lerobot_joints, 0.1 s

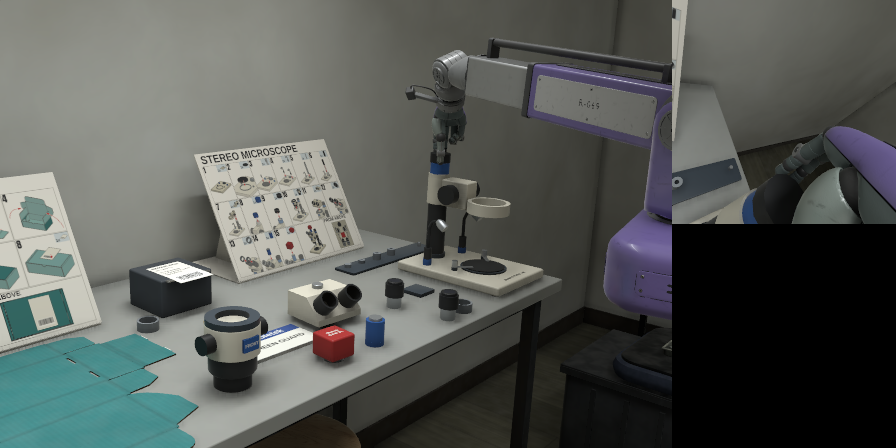R joints 31 94 167 -22 -65 38, 660 -428 264, -1 1 -100, 42 -91 -1, 54, tips 14 13 122, 24 82 123, 6 82 123, -9 31 77, -17 31 67. Torso joints 700. Base. Camera -48 1162 530, 51 -82 -24, -85 -53 3
{"j1.pos": 31.3, "j2.pos": 94.1, "j3.pos": 167.2, "j4.pos": -21.9, "j5.pos": -64.7, "j6.pos": 38.2, "grip.pos": 58, "thumb_x.pos": 14.3, "thumb_y.pos": 13.0, "thumb_z.pos": 122.0, "index_x.pos": 23.9, "index_y.pos": 82.3, "index_z.pos": 123.4, "middle_x.pos": 6.5, "middle_y.pos": 82.0, "middle_z.pos": 123.4, "ring_x.pos": -8.8, "ring_y.pos": 30.7, "ring_z.pos": 76.6, "little_x.pos": -17.3, "little_y.pos": 30.9, "little_z.pos": 66.7, "t1.pos": 699.6, "forward.pos": 0.0, "left.pos": 0.0, "turn_left.pos": 0.0}

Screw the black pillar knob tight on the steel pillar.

{"j1.pos": 36.9, "j2.pos": 94.2, "j3.pos": 157.2, "j4.pos": 2.7, "j5.pos": -57.6, "j6.pos": -4.7, "grip.pos": 57, "thumb_x.pos": 15.3, "thumb_y.pos": 14.0, "thumb_z.pos": 122.0, "index_x.pos": 23.9, "index_y.pos": 82.2, "index_z.pos": 123.4, "middle_x.pos": 6.5, "middle_y.pos": 81.9, "middle_z.pos": 123.4, "ring_x.pos": -8.7, "ring_y.pos": 31.7, "ring_z.pos": 77.7, "little_x.pos": -17.3, "little_y.pos": 31.7, "little_z.pos": 69.1, "t1.pos": 699.6, "forward.pos": -0.1, "left.pos": 0.2, "turn_left.pos": 0.0}
